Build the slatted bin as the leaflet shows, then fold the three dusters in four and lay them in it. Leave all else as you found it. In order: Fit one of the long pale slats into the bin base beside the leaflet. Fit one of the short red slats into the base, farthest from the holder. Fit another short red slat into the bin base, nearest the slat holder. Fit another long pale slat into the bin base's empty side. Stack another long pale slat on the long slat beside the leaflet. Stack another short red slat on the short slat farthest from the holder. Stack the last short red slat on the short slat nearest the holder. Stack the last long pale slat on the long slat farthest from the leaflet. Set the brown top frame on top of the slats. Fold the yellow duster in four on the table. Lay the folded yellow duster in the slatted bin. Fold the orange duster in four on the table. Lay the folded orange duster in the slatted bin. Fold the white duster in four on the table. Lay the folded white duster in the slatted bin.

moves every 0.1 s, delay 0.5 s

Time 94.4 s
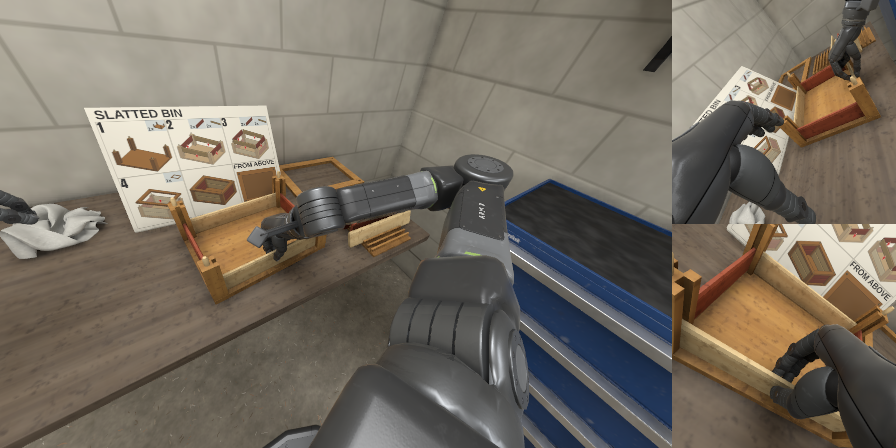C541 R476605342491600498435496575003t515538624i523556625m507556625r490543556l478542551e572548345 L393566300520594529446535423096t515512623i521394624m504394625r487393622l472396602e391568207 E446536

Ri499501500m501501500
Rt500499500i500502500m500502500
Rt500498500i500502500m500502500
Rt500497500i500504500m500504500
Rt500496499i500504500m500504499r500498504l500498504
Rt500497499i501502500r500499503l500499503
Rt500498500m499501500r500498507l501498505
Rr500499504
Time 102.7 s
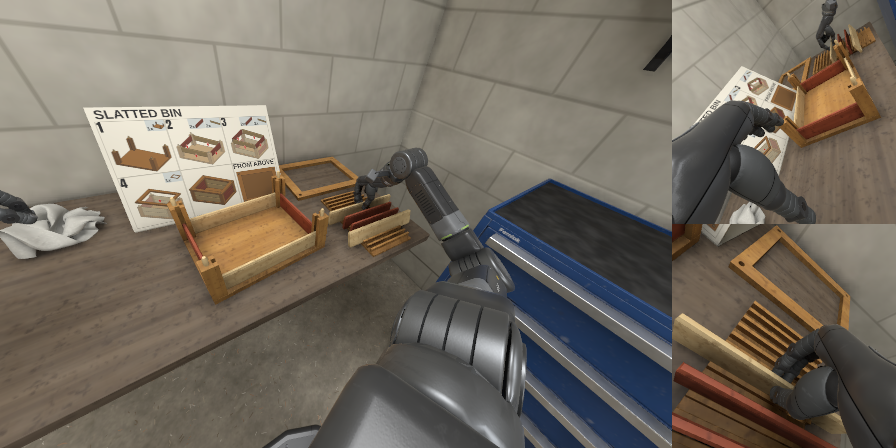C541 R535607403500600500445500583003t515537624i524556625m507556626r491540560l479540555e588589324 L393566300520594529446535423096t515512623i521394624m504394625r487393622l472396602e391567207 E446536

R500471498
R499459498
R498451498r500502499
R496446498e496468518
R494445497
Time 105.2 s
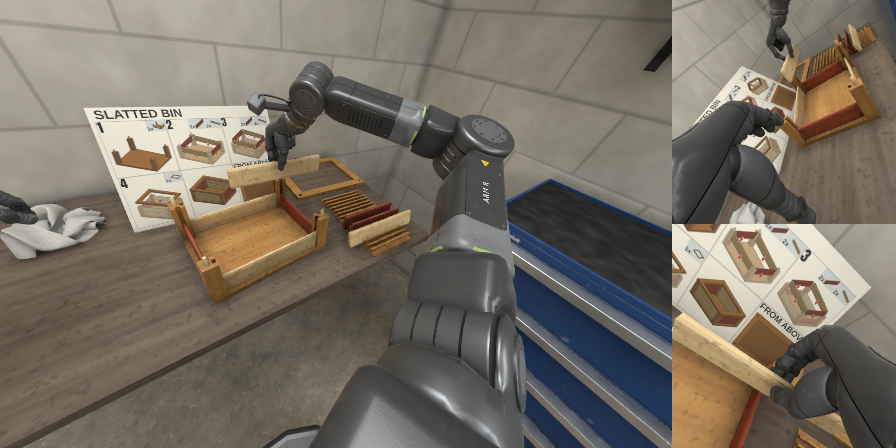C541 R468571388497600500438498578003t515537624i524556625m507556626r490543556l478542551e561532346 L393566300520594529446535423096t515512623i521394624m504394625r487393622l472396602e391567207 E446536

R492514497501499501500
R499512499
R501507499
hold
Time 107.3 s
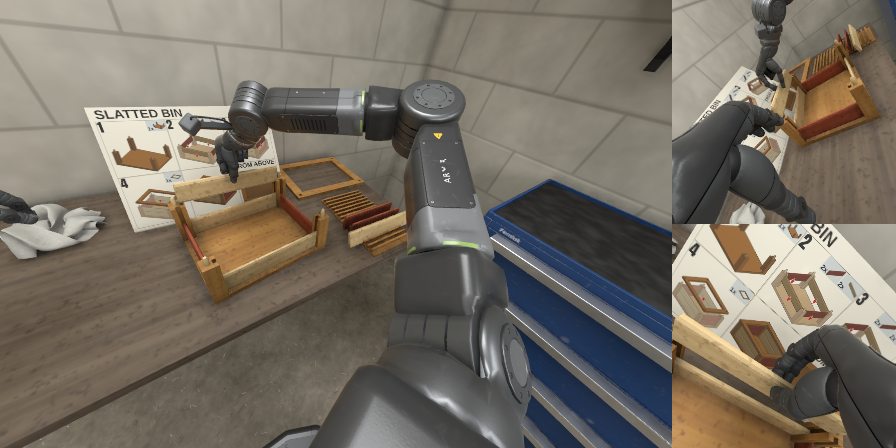C541 R442581382494600502435495575003t515537624i524556625m507556626r490543556l478542551e539524348 L393566300520594529446535423096t515512623i521394624m504394625r487393622l472396602e391568207 E446536

R499503498502500499500
R500503498
R500504498e498505502
R500505498
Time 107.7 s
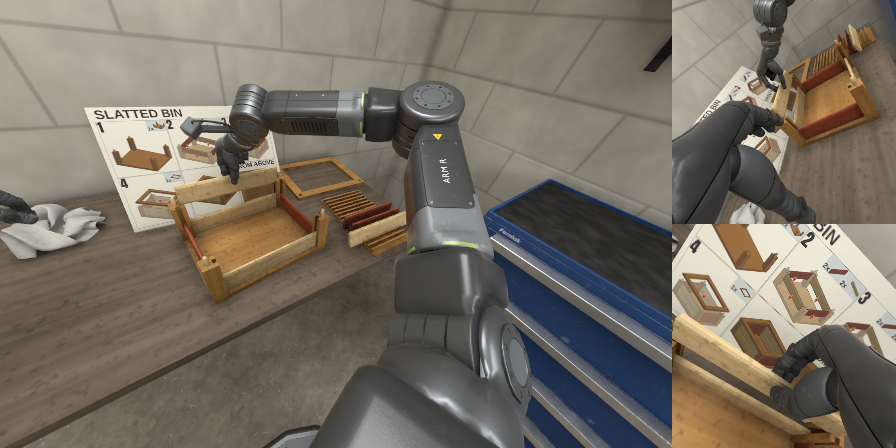C541 R442582382495600503434494575003t515537624i524556625m507556626r490543556l478542551e539524348 L393566300520594529446535423096t515512623i521394624m504394625r487393622l472396602e391567207 E446536

R500505498
R500504498
R500504498
R500504498
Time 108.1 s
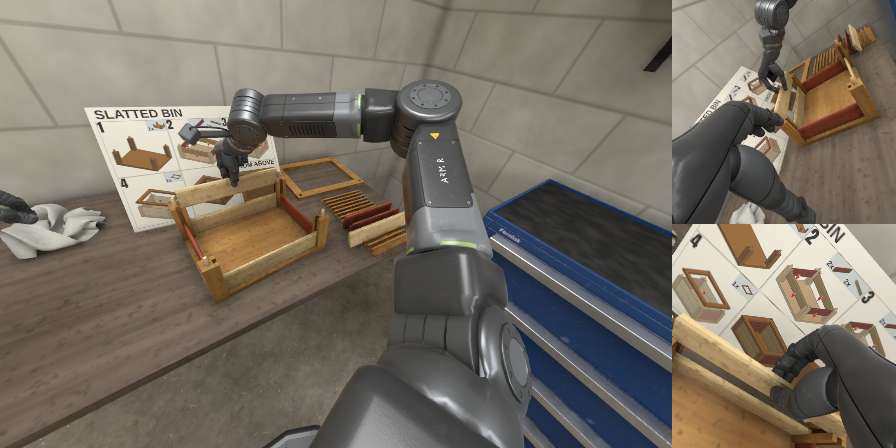C541 R442584382495600504434494575003t515537624i524556625m507556626r490543556l478542551e538524348 L393566300520594529446535423096t515512623i521394624m504394625r487393622l472396602e391567207 E446536

R500505498500500499500
R500505498
R500505498
R500504498
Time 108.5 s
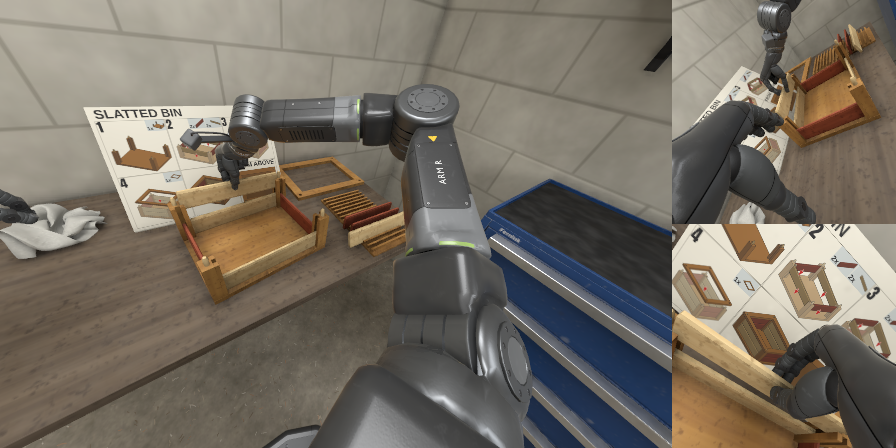C541 R442586382495600504434494575003t515537624i524556625m507556626r490543556l478542551e538526349 L393566300520594529446535423096t515512623i521394624m504394625r487393622l472396602e391567207 E446536

R500505498
R500505498m498487493
R500505498
R500504498
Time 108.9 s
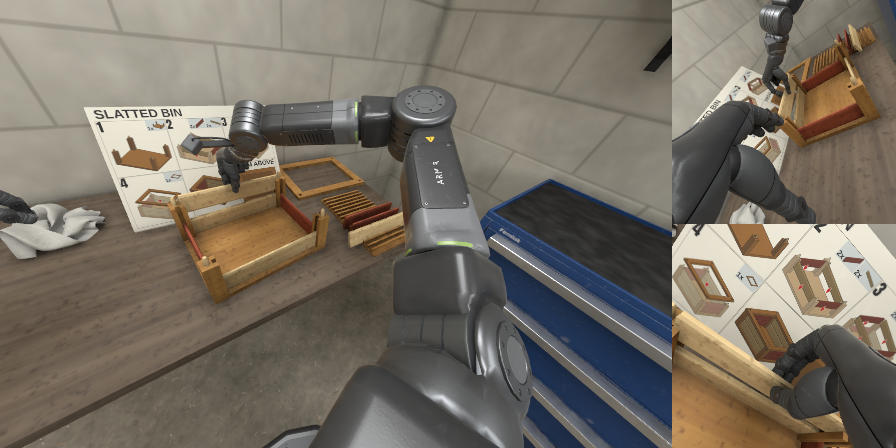C541 R442589382496600504434494575003t515537624i524556625m507556626r490543556l478542551e537527349 L393566300520594529446535423096t515512623i521394624m504394625r487393622l472396602e391567207 E446536

R500505498
R500505498
R500504499
R501502499
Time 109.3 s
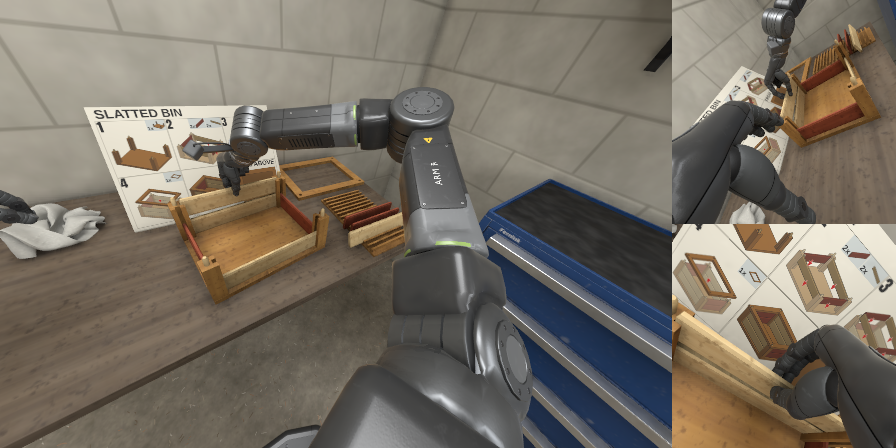C541 R442591381496600504434494575003t515537624i524556625m507556626r490543556l478542551e537527349 L393566300520594529446535423096t515512623i521394624m504394625r487393622l472396602e391567207 E446536

hold
hold
R500499499500500500500
hold
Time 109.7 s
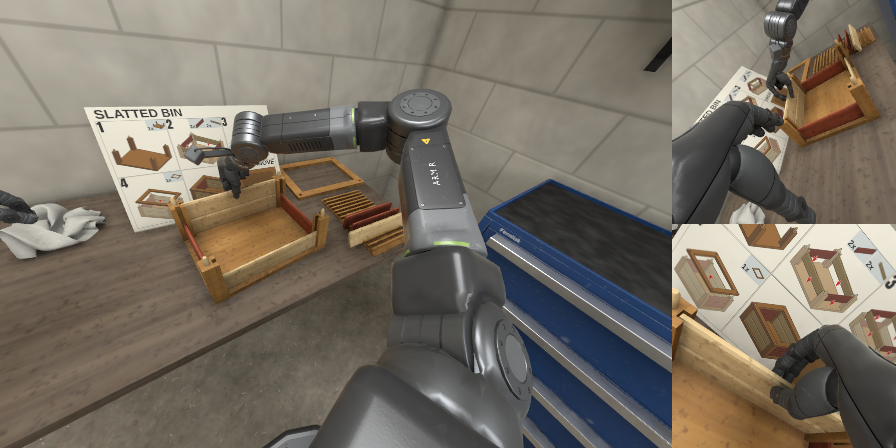C541 R441593381496600504434494575003t515537624i524556625m507556625r490543556l478542551e537528350 L393566300520594529446535423096t515512623i521394624m504394625r487393622l472396602e391567207 E446536

hold
hold
R500498499
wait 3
Rt502518493i498492497m498489495
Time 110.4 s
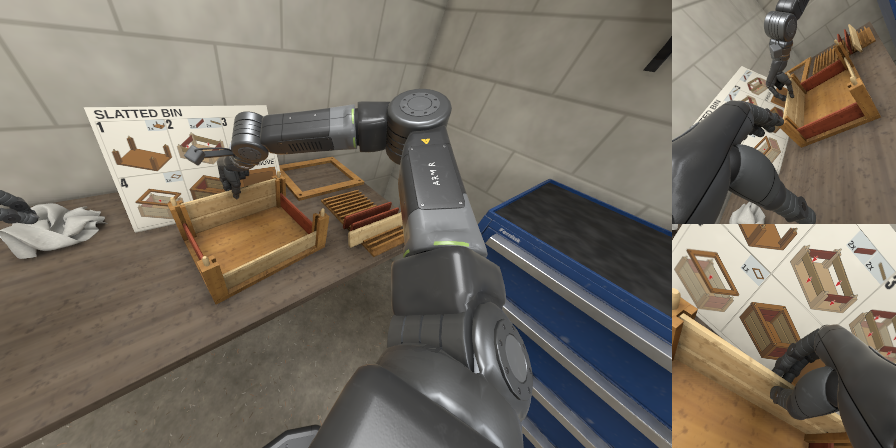C541 R441593381496600504434494575003t515537624i524556625m507556625r490543556l478542551e536528350 L393566300520594529446535423096t515512623i521394624m504394625r487393622l472396602e391567207 E446536

Rt501508498i499496499m499495498
Rt500499500i500501500m501500500
Rt500499500m501501500
Rt500499500i500502500m501502500
Rt500499500i500502500m500502500
R501499498t500496500i500504500m500505500
Rr500499502l500499501
Rr500498506l501498505
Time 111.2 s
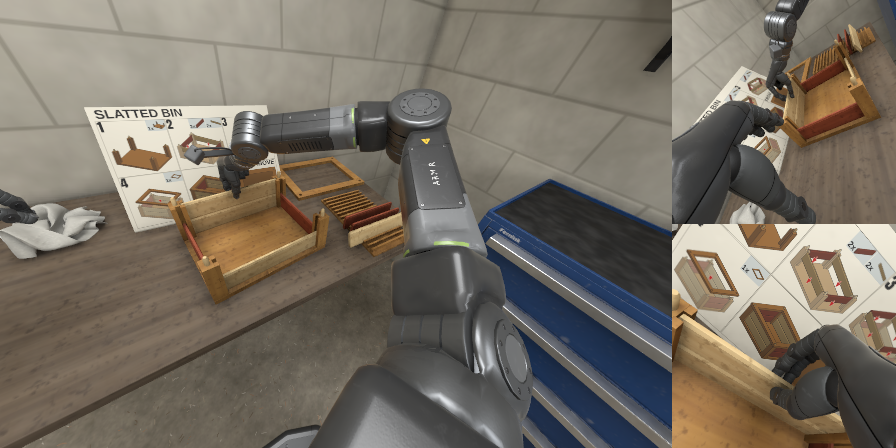C541 R441593382496600504434494575006t515535625i524557625m507556626r490543556l478542551e537528350 L393566300520594529446535423096t515512623i521394624m504394625r487393622l472396602e391567207 E446536

Rr500498504l500498504
Ri500501500m499500499r500498506l501499506
Rr500499505
Rl501500504
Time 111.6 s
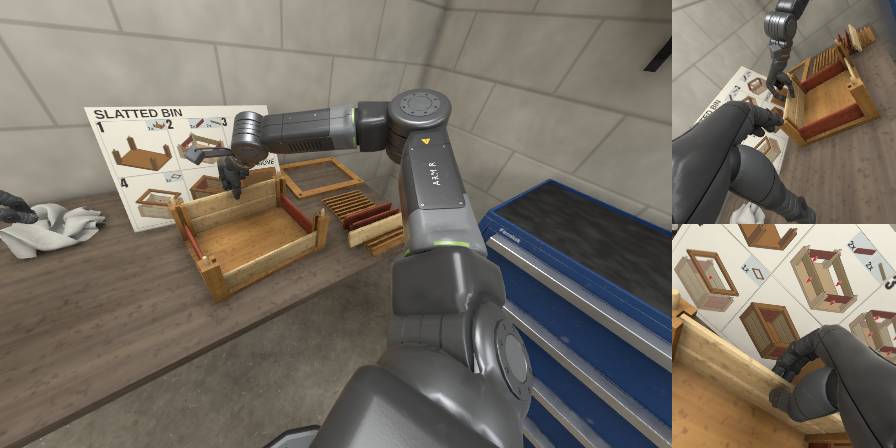C541 R442593381496600504434494575014t514532625i524561625m507561626r490543556l478542551e537528350 L393566300520594529446535423096t515512623i521394624m504394625r487393622l472396602e391567207 E446536

Rr500500502l500500502
Rr500500501
Rr500500501
R500495499
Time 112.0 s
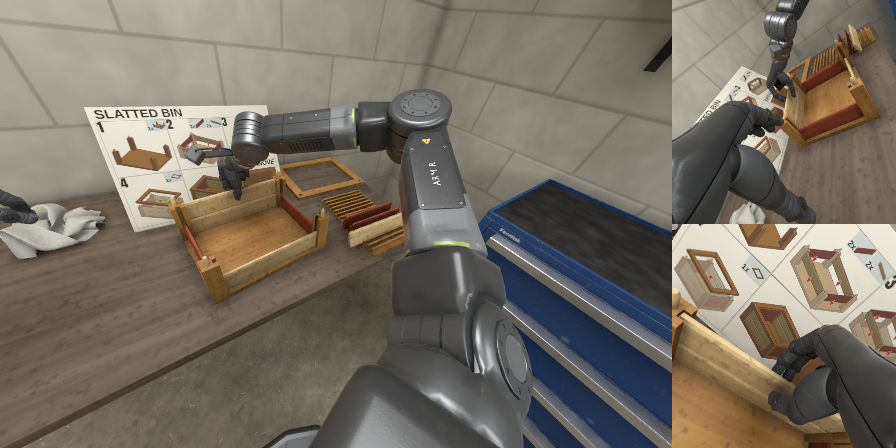C541 R442593381496600504434494575016t515531625i524562625m506562625r490540563l479539557e537528350 L393566300520594529446535423096t515512623i521394624m504394625r487393622l472396602e391567207 E446536

R500487499
R503476499
R509465499
R520463501500501500500
R535475504499502499500
R548491506499503499500
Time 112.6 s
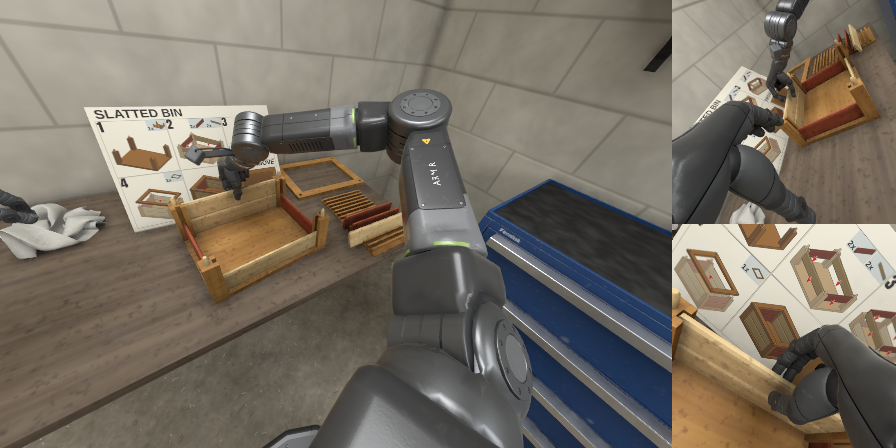C541 R442592381496600504434494575016t515531625i524562625m506562625r490540566l479539559e537527349 L393566300520594529446535423096t515512623i521394624m504394625r487393622l472396602e391567207 E446536

R554499507499503499500
R554499507
R554499507499502499500
R553499507499502499500
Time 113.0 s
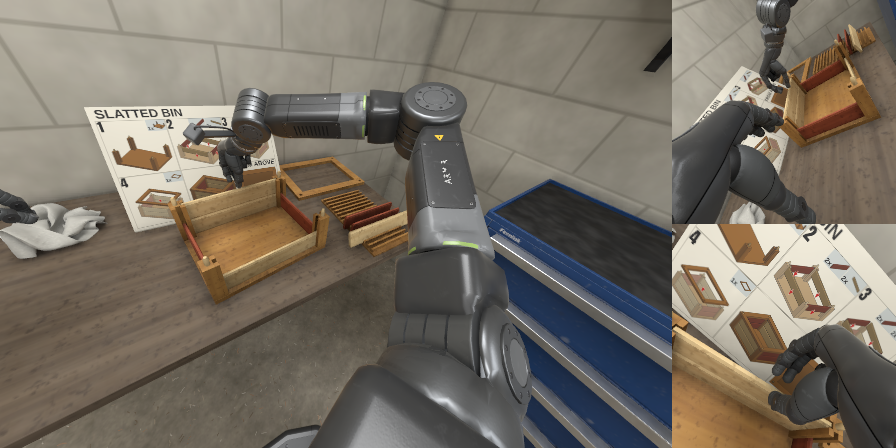C541 R447580382496600504435494575016t515531625i524562625m506562625r490540566l479539559e545525348 L393566300520594529446535423096t515512623i521394624m504394625r487393622l472396602e391567207 E446536

R553499506499503498500
R553499506499503498500
R553498507
R554498507499502499500
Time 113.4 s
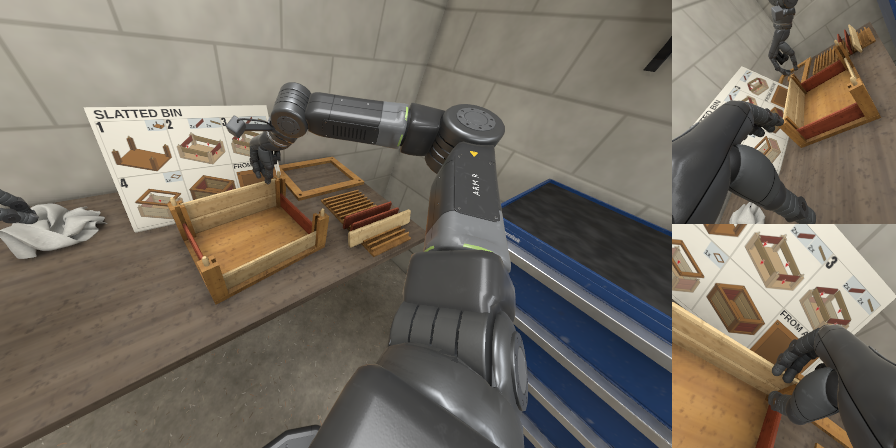C541 R465579385497600503437495577016t515531625i524562625m506562625r490540566l479539559e559532347 L393566300520594529446535423096t515512623i521394624m504394625r487393622l472396602e391567207 E446536

R555498508499503499500e520546485
R554499508499503498500e515540485
R554500507499503498500e511537485
R553504507e509535484
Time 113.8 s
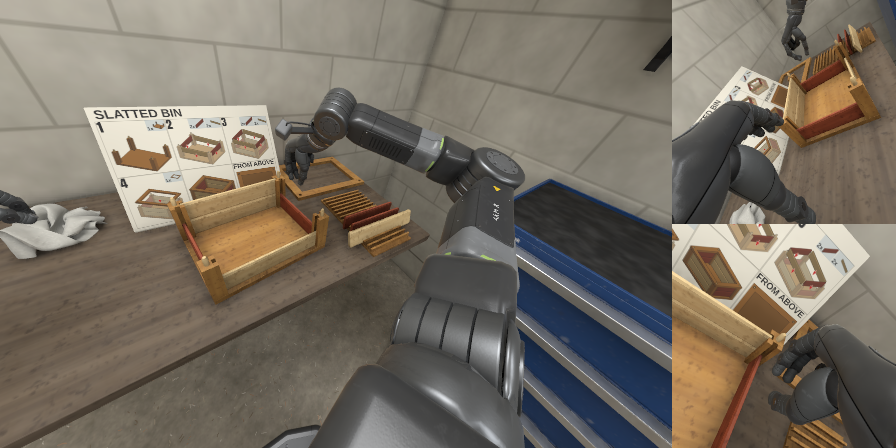C541 R488579388498600502440497580016t515531625i524562625m506562625r490540566l479539559e578552342 L393566300520594529446535423096t515512623i521394624m504394625r487393622l472396602e391568207 E446536

R551511507500502499500
R549520507
R545528507500501499500
R539532506
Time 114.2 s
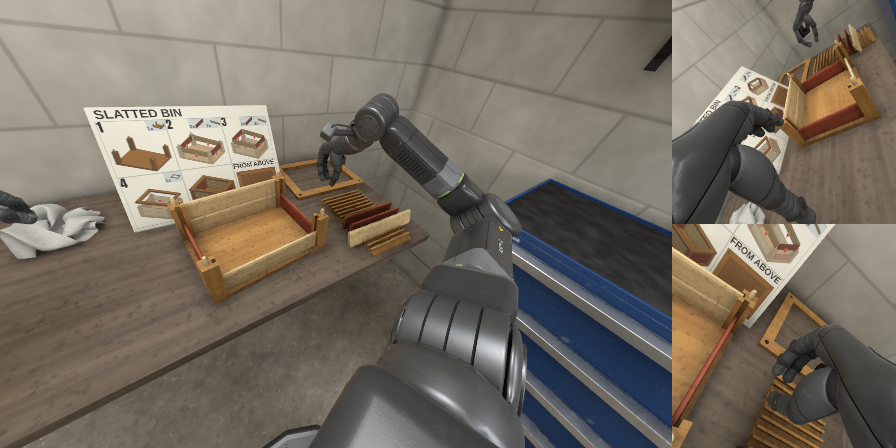C541 R509579391499600501442499582016t515531625i524562625m506562625r490540566l479539559e584570336 L393566300520594529446535423096t515512623i521394624m504394625r487393622l472396602e391567207 E446536

R528532504
R518528502
R509521500
R503513499
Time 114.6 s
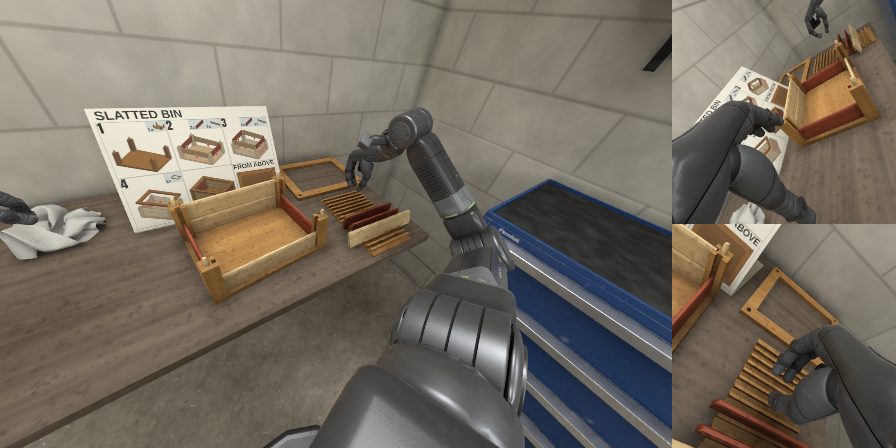C541 R527584394499600501444499583016t515531625i524562625m506562625r490540566l479539559e587581330 L393566300520594529446535423096t515512623i521394624m504394625r487393622l472396602e391568207 E446536

hold
hold
hold
R500499498
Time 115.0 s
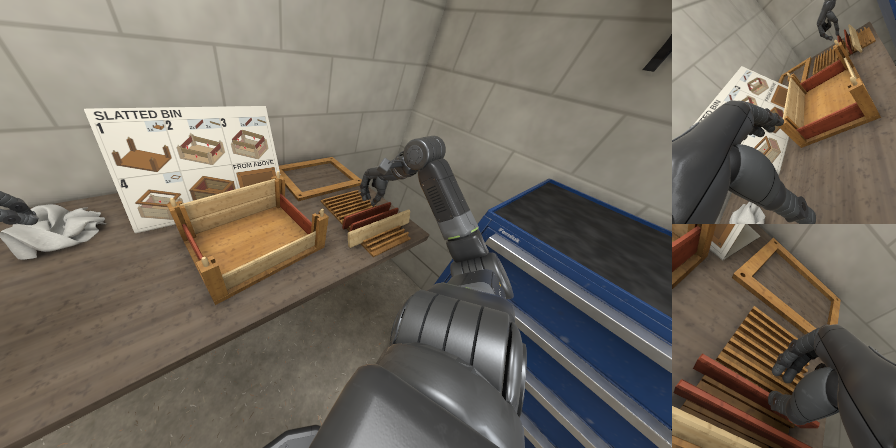C541 R539598396500600500444500583016t515531625i524562625m506562625r490540566l479539559e589592321 L393566300520594529446535423096t515512623i521394624m504394625r487393622l472396602e391568207 E446536

R500502498
R500504499
R500505499
R500505499
R500505499
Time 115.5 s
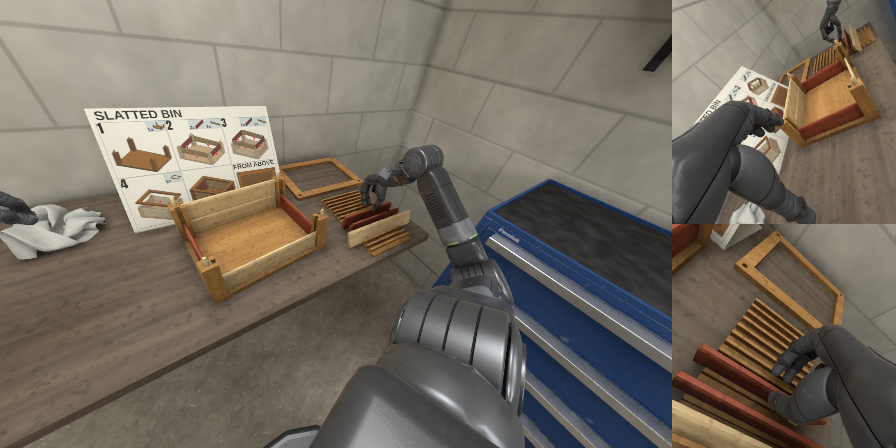C541 R540601396500600500444500583016t515531625i524562625m506562625r490540566l479539559e589593321 L393566300520594529446535423096t515512623i521394624m504394625r487393622l472396602e391568207 E446536

R500504499
R500504498
R500505498
R500505499
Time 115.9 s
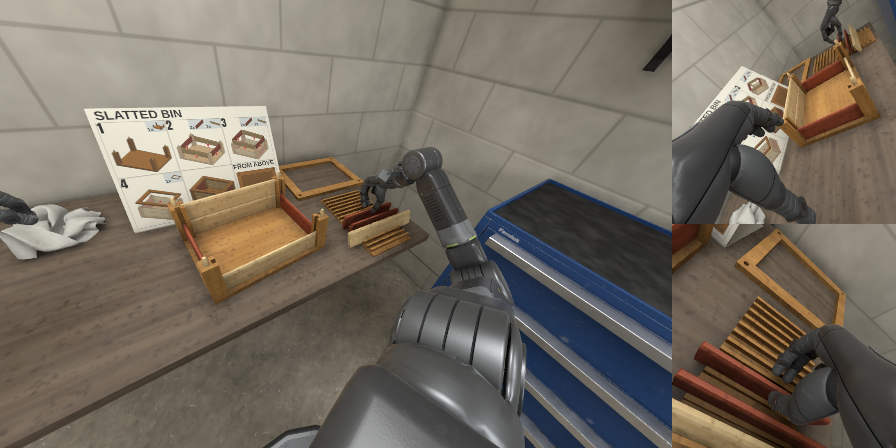C541 R540603396500600500444500583016t515531625i524562625m506562625r490540566l479539559e589594320 L393566300520594529446535423096t515512623i521394624m504394625r487393622l472396602e391568207 E446536

R500503499
hold
hold
Rt500502500i500499500
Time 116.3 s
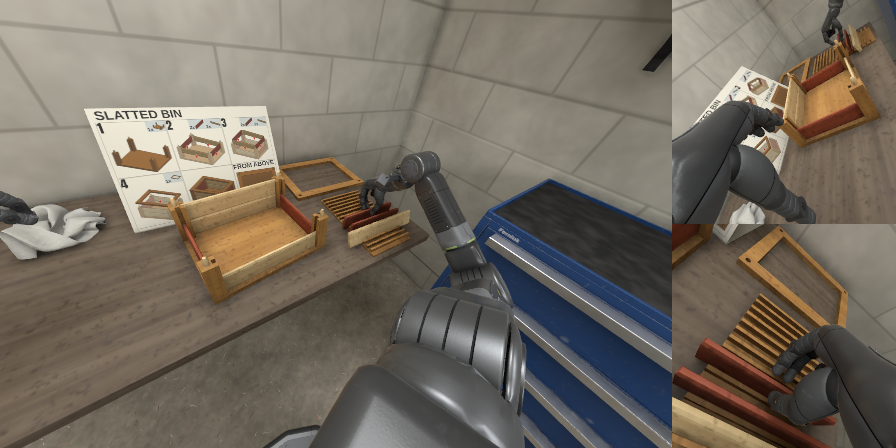C541 R539605396500600500444500583016t515531625i524562625m506562625r490540566l479539559e589595319 L393566300520594529446535423096t515512623i521394624m504394625r487393622l472396602e391568207 E446536

Rt500506500i500495500m500496500
hold
Rt500506500i500495500m500496500
Rt500505500i500494500m500496500
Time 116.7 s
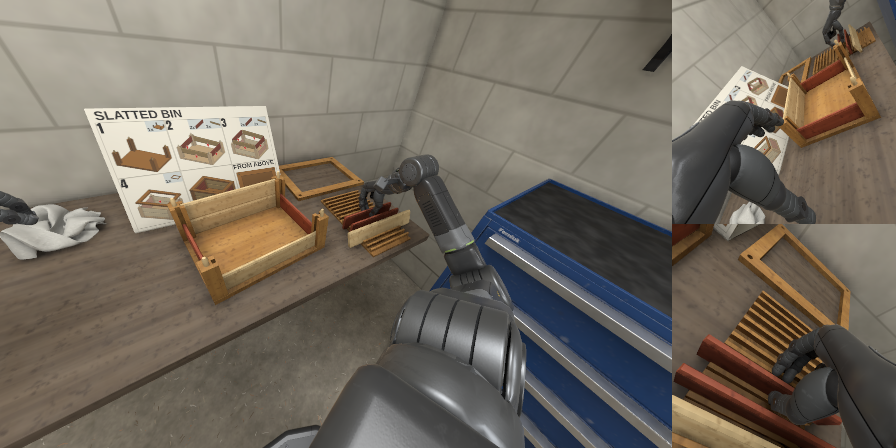C541 R539607396500600500444500583016t515531625i524562625m506562625r490540566l479539559e589596318 L393566300520594529446535423096t515512623i521394624m504394625r487393622l472396602e391568207 E446536

Rt500500499i500499499m500495500
Rt501507498i499497499m500498499
Rt502517494i498494497m500496497r500500498l500500498
Rt503525490i498490496m499493495r500500497
Rt503524490i498488495m499490495l501500497
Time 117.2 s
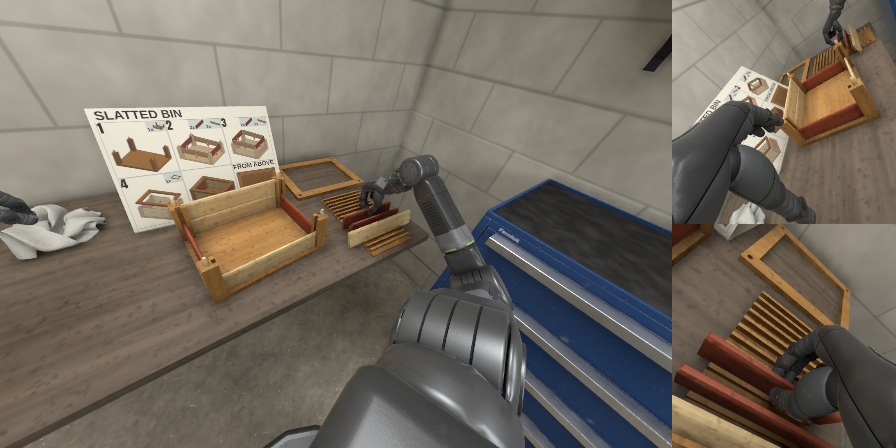C541 R539607396500600500444500583007t515536625i524558626m506558625r490540566l479539559e589596318 L393566300520594529446535423096t515512623i521394624m504394625r487393622l472396602e391568207 E446536

Rr500500497
Rr500500497l501501498
Rr500500497l500500498
Rr500500497l500500498
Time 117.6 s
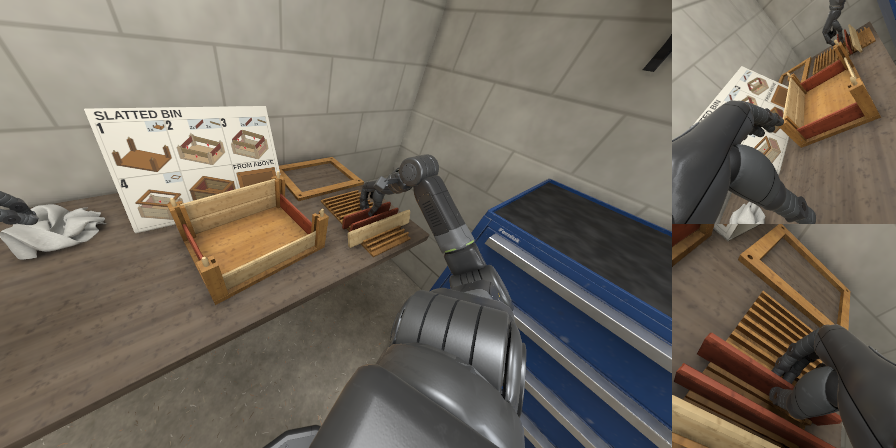C541 R539607396500600500444500583004t515538625i524557626m506557625r490540565l478539558e589596318 L393566300520594529446535423096t515512623i521394624m504394625r487393622l472396602e391568207 E446536

R500497499
R500494499r500501497l500501498
R500487499
R500475499e502486509
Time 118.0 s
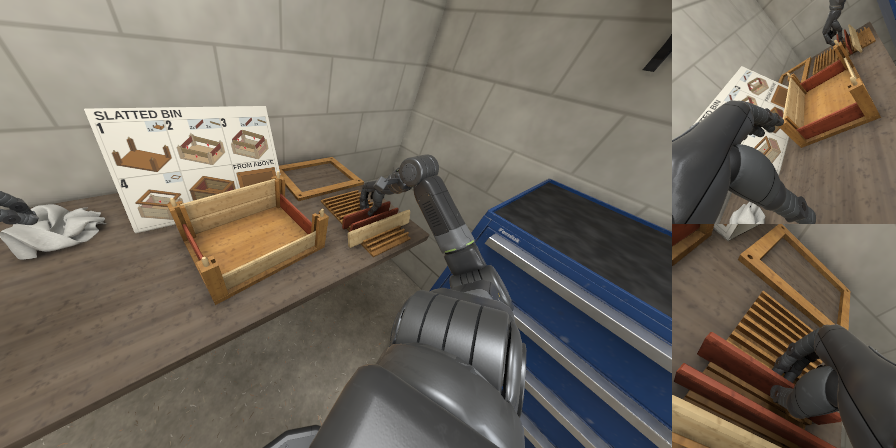C541 R539607396500600500445500583003t515538624i524557625m506557625r490540561l479540556e589596318 L393566300520594529446535423096t515512623i521394624m504394625r487393622l472396602e391568207 E446536

R500462499r499501499l500501498
R499451498
R497445497
R494443495r500501499
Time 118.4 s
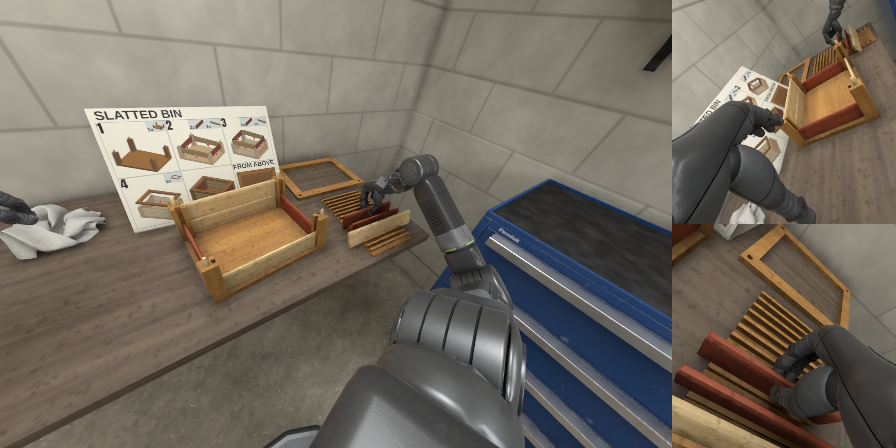C541 R539606396500600500445500583003t515538624i524557625m506557625r490541558l479540553e589595319 L393566300520594529446535423096t515512623i521394624m504394625r487393622l472396602e391568207 E446536

R489447493499498500500
R478460487499492500500
R466474481499486500500
R459488476500481500500
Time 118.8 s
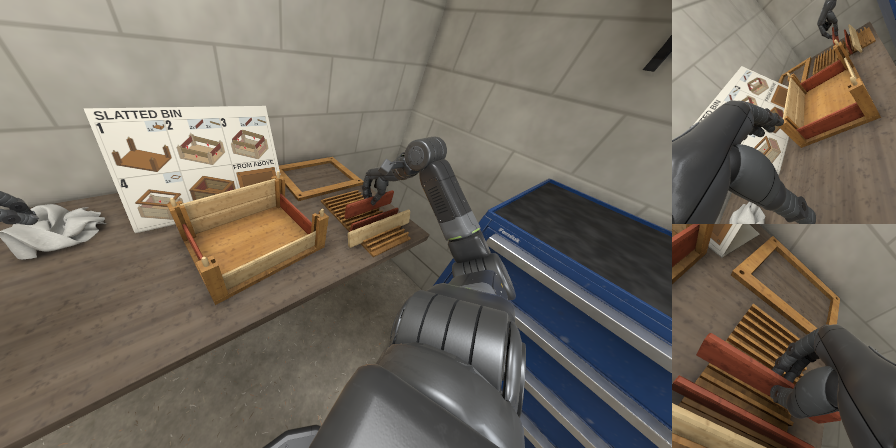C541 R539591396500600500445500583003t515538624i524557625m506557625r490542557l478542551e588587325 L393566300520594529446535423096t515512623i521394624m504394625r487393622l472396602e391568207 E446536

R458495476500480501500
R458499476499480501500
R457499476499480501500
R456499475499479501500
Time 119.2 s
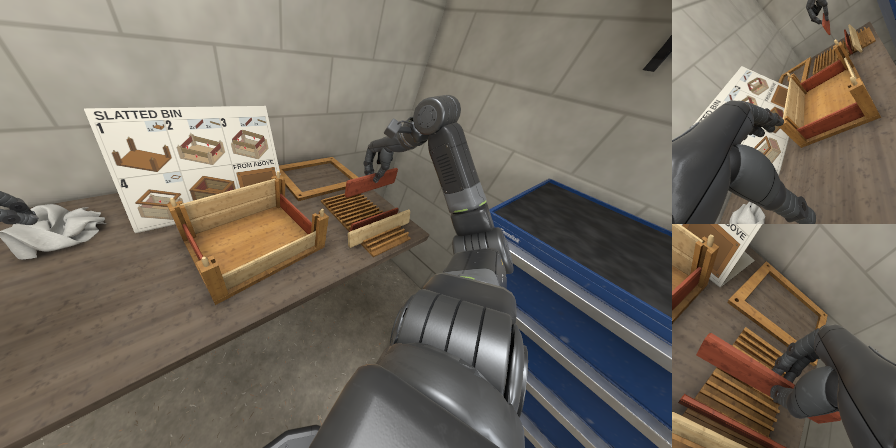C541 R533573393500600500439500579003t515538624i524557625m506557625r490542556l478542551e586576333 L393566300520594529446535423096t515512623i521394624m504394625r487393622l472396602e391568207 E446536

R457499476500480502500
R457499476500480502500
R457499476499480502500
R457498476499479501500
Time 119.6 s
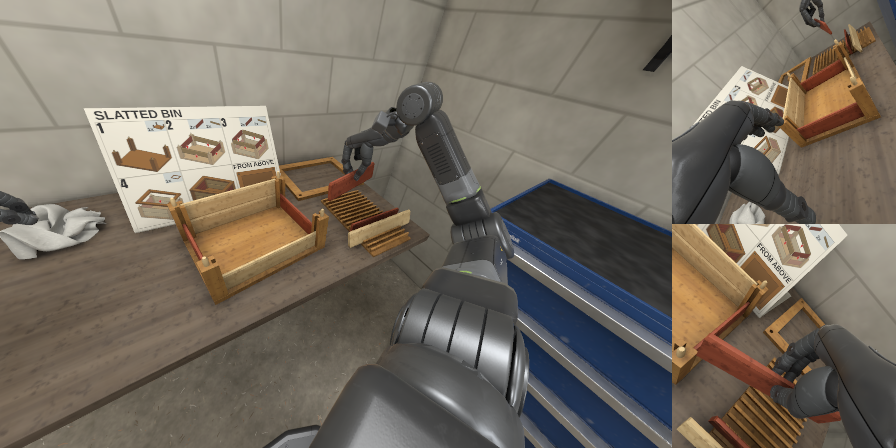C541 R518571385500600499422501563003t515538624i524557625m506557625r490542556l478542551e584572335 L393566300520594529446535423096t515512623i521394624m504394625r487393622l472396602e391568207 E446536

R457499476499480501500
R457499476500480502500e482464510
R456499476499480502500e477465510
R457498476499480502500e471465510
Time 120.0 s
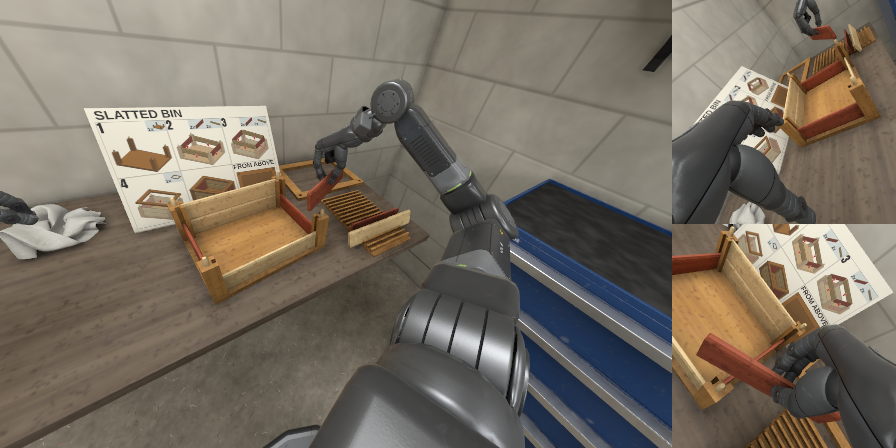C541 R499571375499600498407500536003t515538624i524557625m506557625r490542556l478542551e581560339 L393566300520594529446535423096t515512623i521394624m504394625r487393622l472396602e391568207 E446536

R456498476499480502500t502522491m500490495r500501500
R457499476500480502500
R457499476500480502500
R457499477500480502500
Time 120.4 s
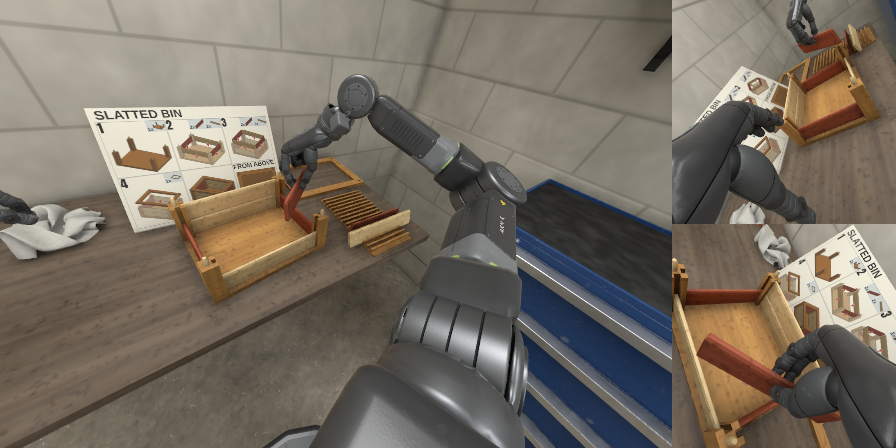C541 R482571365499600497400500509003t515538624i524557625m506557625r490542556l478542551e574545343 L393566300520594529446535423096t515512623i521394624m504394625r487393622l472396602e391568207 E446536

R457499477499480501500
R457499476499480501500
R457498476499480501500
R457498476500480502500
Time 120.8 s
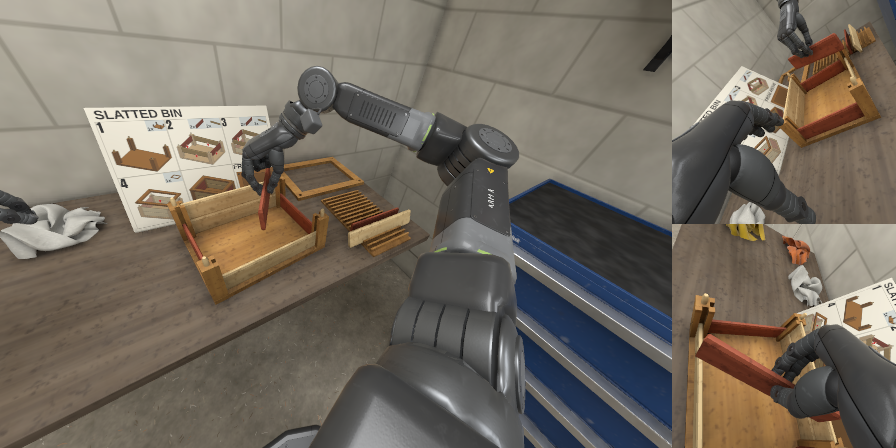C541 R465571356499600495402499481003t515538624i524556625m507557625r490543556l478542551e560532347 L393566300520594529446535423096t515512623i521394624m504394625r487393622l472396602e391568207 E446536

R461501477500481501500
R473508483500487501500
R485514490499493501500
R495514496
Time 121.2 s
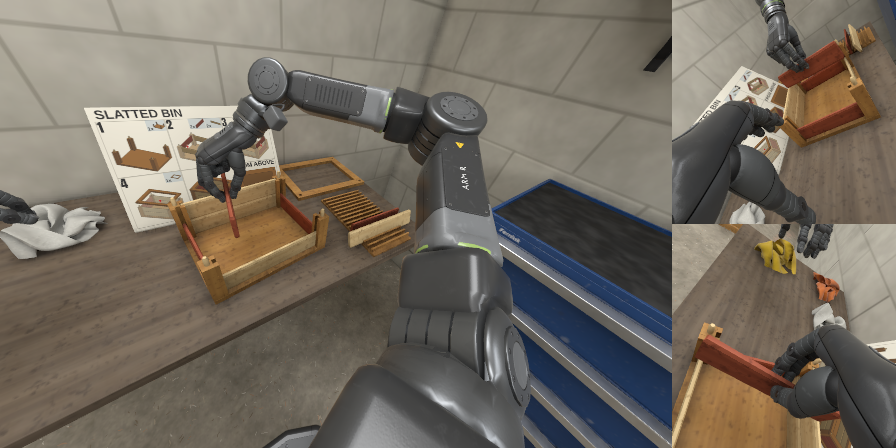C541 R447571348500600494411497455003t515538624i524556625m507557625r490543556l478542551e541526349 L393566300520594529446535423096t515512623i521394624m504394625r487393622l472396602e391567207 E446536

R499510499500499501500
R501505499
R501501499
hold
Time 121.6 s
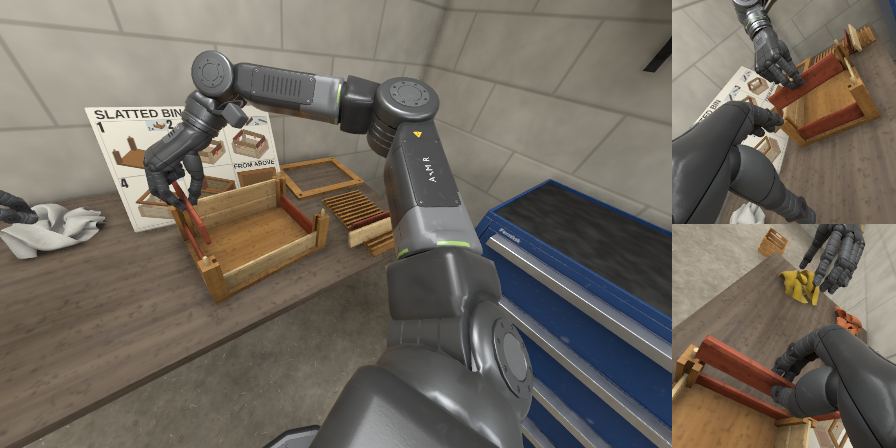C541 R434573340501600494423496437003t514538624i524556625m507557625r490543556l478542551e527526349 L393566300520594529446535423096t515512623i521394624m504394625r487393622l472396602e392567207 E446536

hold
hold
R500499499500501500500
R500500499500502500500t504522491
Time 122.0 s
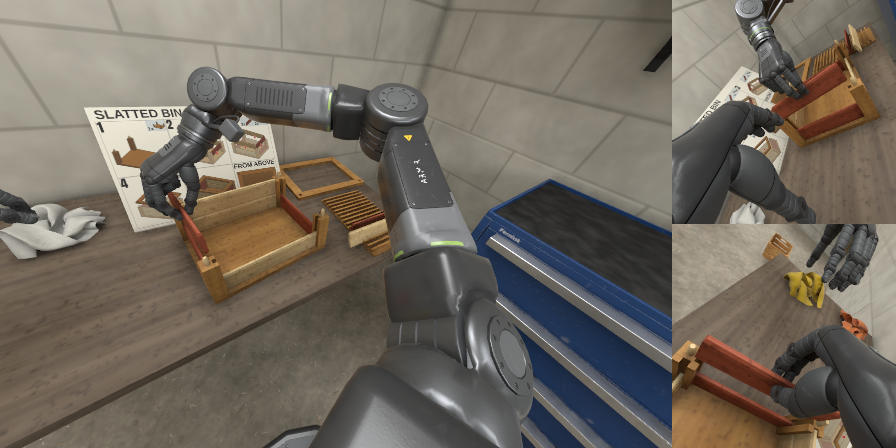C541 R433577340499600493424495435003t515538624i524556625m507557625r490543556l478542551e526527349 L393566300520594529446535423096t515512623i521394624m504394625r487393622l472396602e391567207 E446536

R501501499500502501500
R501501499499502501500
R501501499499502501500
R501501499
R501502499500501501500
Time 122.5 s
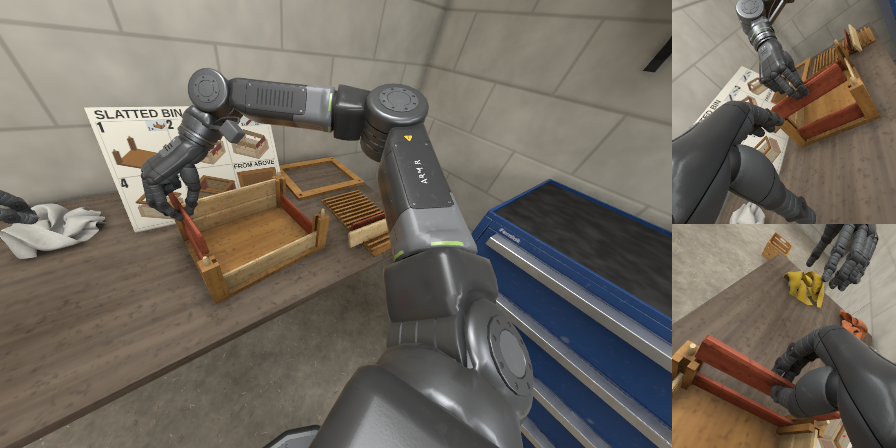C541 R433578340499600493423495436003t515538624i524556625m507557625r490543556l478542551e526527349 L393566300520594529446535423096t515512623i521394624m504394625r487393622l472396602e391568207 E446536

R500503499
R500504499
R500503499
R500502499
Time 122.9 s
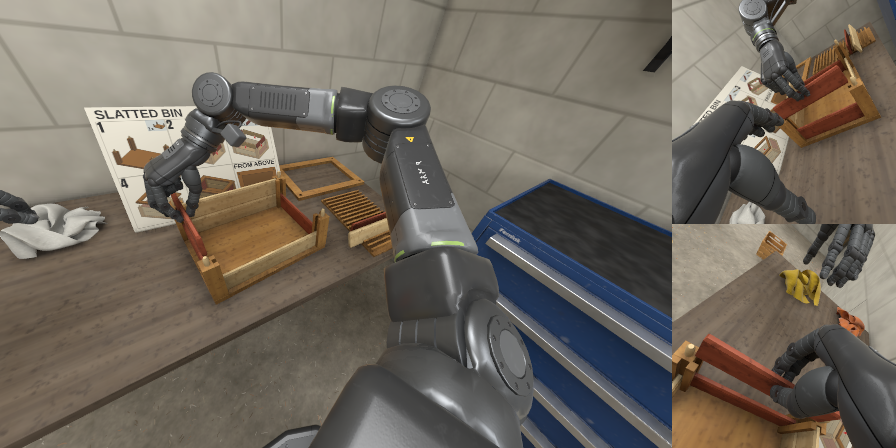C541 R433579340498600492422494438003t515538624i524556625m507557625r490543556l478542551e527528349 L393566300520594529446535423096t515512623i521394624m504394625r487393622l472396602e391567207 E446536

R500501499
R500501499501500500500
R501502498502500501500
R501503498m498489494
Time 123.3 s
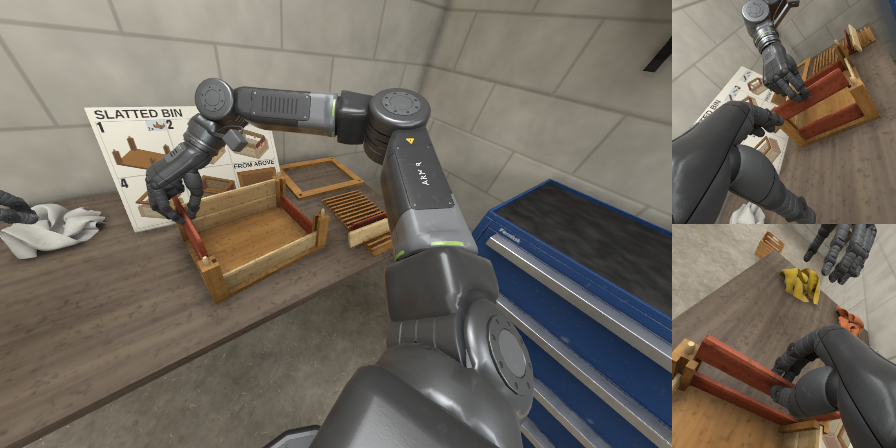C541 R433580340497600492421493439003t515538624i524556625m507557625r490543556l478542551e528529350 L393566300520594529446535423096t515512623i521394624m504394625r487393622l472396602e391568207 E446536

R501503499502500502500
R501504499
R501504499502501501500
R501505499
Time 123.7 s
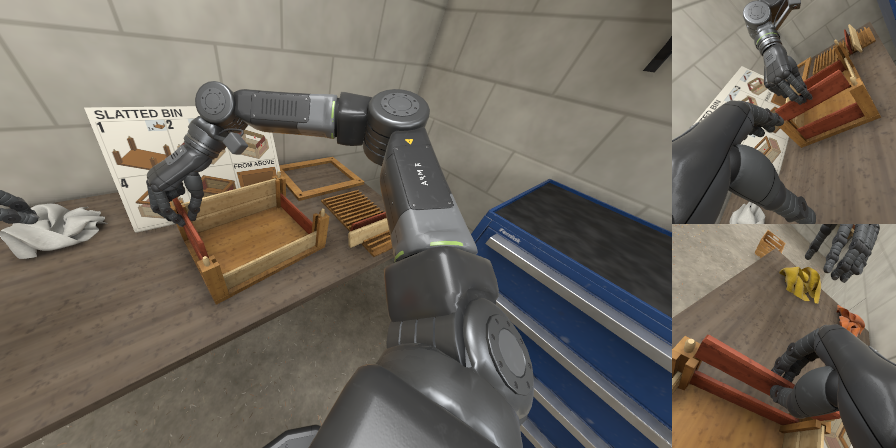C541 R433582340497600493421493439003t515538624i524556625m507557625r490543556l478542551e528529350 L393566300520594529446535423096t515512623i521394624m504394625r487393622l472396602e391567207 E446536

R500505499
R500506500
R500506500
R500506500
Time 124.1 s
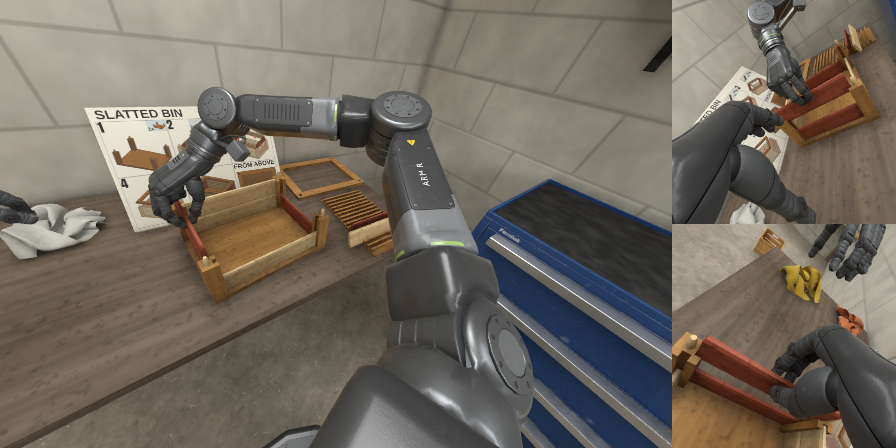C541 R433584340495600495421493438003t515538624i524556625m505557624r490543556l478542551e529530350 L393566300520594529446535423096t515512623i521394624m504394625r487393622l472396602e391568207 E446536

R500505500
R500505499
R501505499
R501505499
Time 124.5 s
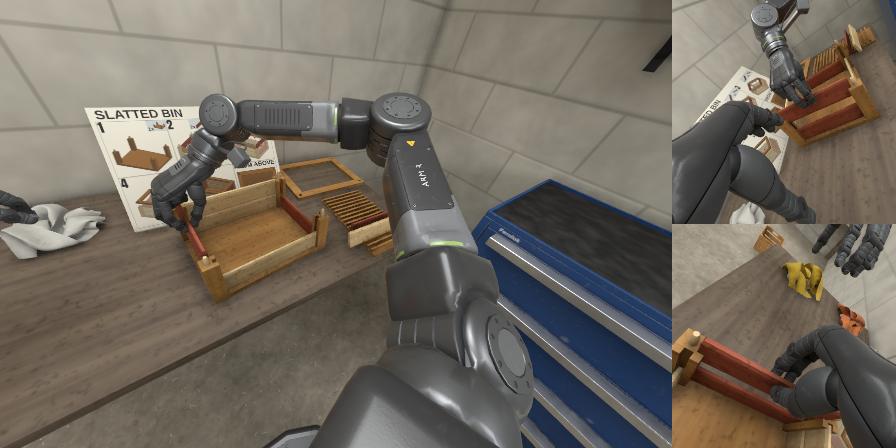C541 R433586340495600496421494439003t515538624i524556625m505557624r490543556l478542551e529530351 L393566300520594529446535423096t515512623i521394624m504394625r487393622l472396602e391568207 E446536

R501505499
R501505499
R501505499
R501505499
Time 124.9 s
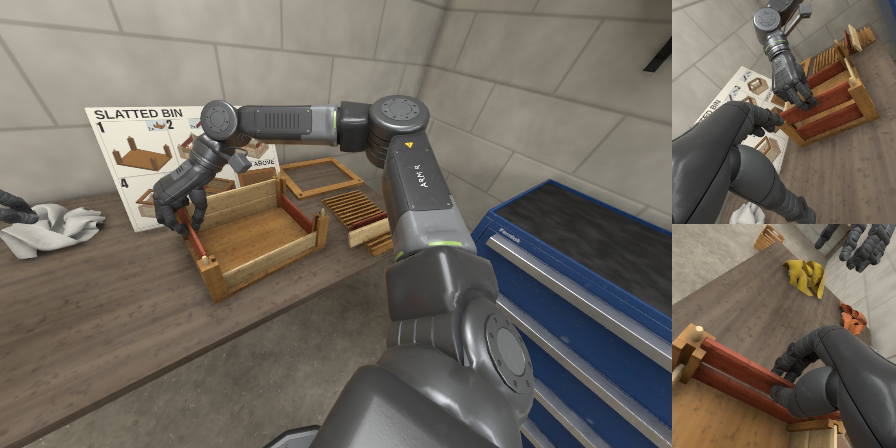C541 R433589340495600496421494439003t515538624i524556625m505557624r490543556l478542551e529531351 L393566300520594529446535423096t515512623i521394624m504394625r487393622l472396602e391567207 E446536

R501505499
R501505499
R501505499
R501503499
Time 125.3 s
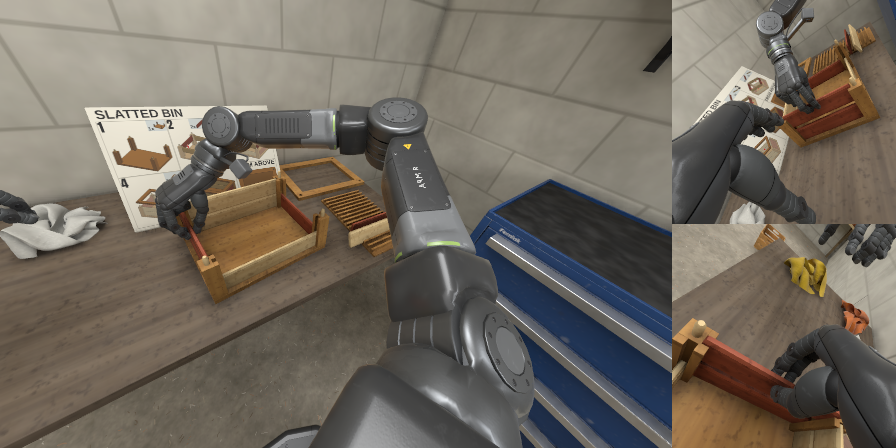C541 R433591340495600496421494439003t515538624i524556625m505557624r490543556l478542551e529532351 L393566300520594529446535423096t515512623i521394624m504394625r487393622l472396602e391567207 E446536

R501502499
R500499499
hold
R501499499
